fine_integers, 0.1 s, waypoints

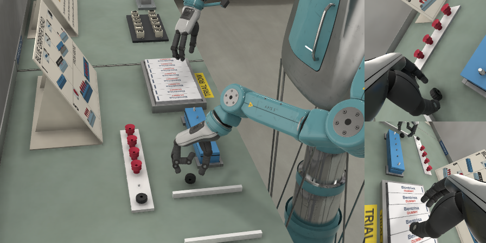R 355 -329 131, 0 0 -100, 67 74 0, 46, tips 15 16 124, 21 77 125, 4 77 125. L 430 130 40, 3 12 -99, -96 27 0, 26, tips 15 -18 124, 15 -75 126, 6 -44 74. Base. Camera 645 1084 805, -17 -82 -54, -98 18 3
35512,-32911,13128,-11270,-29296,-10,4626,1531,1615,12409,2110,7739,12533,403,7742,12518,42991,12978,4018,-18385,24260,1126,2631,1476,-1821,12420,1508,-7540,12560,639,-4364,7379,0,0,0

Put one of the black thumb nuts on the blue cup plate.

35550,-32843,13113,-11271,-29297,-2,4664,1525,1628,12409,2105,7737,12476,405,7748,12514,42990,13282,4023,-19230,25392,-504,2739,1485,-1744,12417,1508,-7525,12536,638,-4369,7395,-17,73,-1
